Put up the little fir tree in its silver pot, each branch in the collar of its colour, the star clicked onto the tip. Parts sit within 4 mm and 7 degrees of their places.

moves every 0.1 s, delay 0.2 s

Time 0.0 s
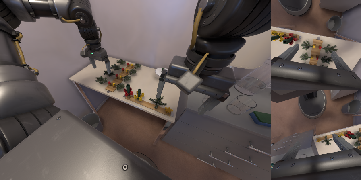C547 R531559289500600500413500549110e587481257 L448585371500600500413500549110e398506336

hold
R500499500 L500499500
R500496500e500496500 L500495500e500496500
R500491500e500491500 L500491500e500491500
R500486499e500486500 L500486500e500486500
R500482499e500482500 L500483499e500482500
R500478500e500479500 L500478499e500479500
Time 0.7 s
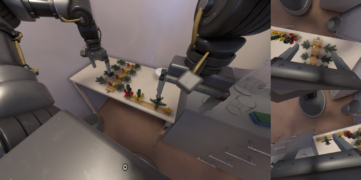C547 R531558289500600500413500549110e587480257 L448585371500600500413500549110e398505335

R500474500e500476499 L500474500e500476500
R500472500e499474497 L500471500e501475499
R500474499e500475498 L501473500e501475499
R500476499e500477499 L501475499e501476500
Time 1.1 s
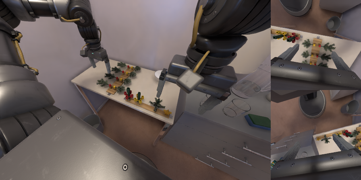C547 R531558289500600500413500549110e587480256 L448584371500600500413500549110e398506335

R501477500e500478500 L500478500e500478500
R501478501e500478500 L500479500e500478500
R500478500e500478500 L500478500e500478500
R500479499e500479501 L500479499e500479500
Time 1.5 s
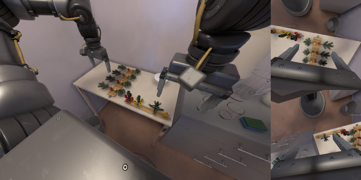C547 R531557289500600500413500549110e586480256 L448583371500600500413500549110e398505335

R500479499e500478501 L500479500e500479500
R500478500e500478500 L500478500e500478500
R500478500e500478500 L500477500e500478500
R500478500e500478500 L500478500e500478500
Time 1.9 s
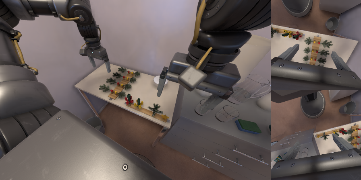C547 R531557289500600500413500549110e587480256 L448583371500600500413500549110e398505335

R500479500e500478501 L500479500e500478500
R500477500e500477500 L500477499e500478500
R500478500e500478500 L500477499e500478500
R500478499e500478500 L501478500e500478500
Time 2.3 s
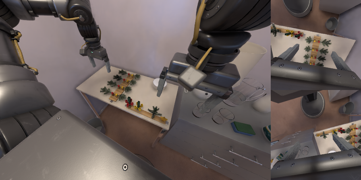C547 R531557289500600500413500549110e586480256 L448583371500600500413500549110e398505335

R500480499e501479501 L500480500e500479501
R500478500e500478500 L500478500e500478500
R500478500e500478500 L500478500e500478500
R500477500e500478500 L500478500e500478500
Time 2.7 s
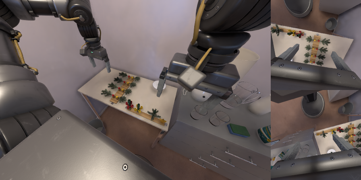C547 R531557289500600500413500549110e586480256 L448583371500600500413500549110e398505335

R500478499e500478500 L500477500e500478500
R501478500e500478500 L500478499e500478500
R501478500e500478500 L501477499e500477500
R500477500e500477500 L501477500e500477500
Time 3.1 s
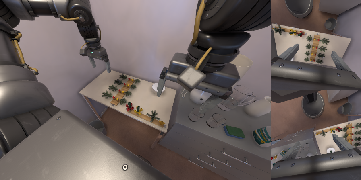C547 R531557289500600500413500549110e586480256 L448583371500600500413500549110e398505335

R500478500e500477500 L500477500e500477500
R500477500e500477500 L500478500e500478500
R500478500e500478500 L500478500e500478500
R500479499e500479501 L500479500e500479500
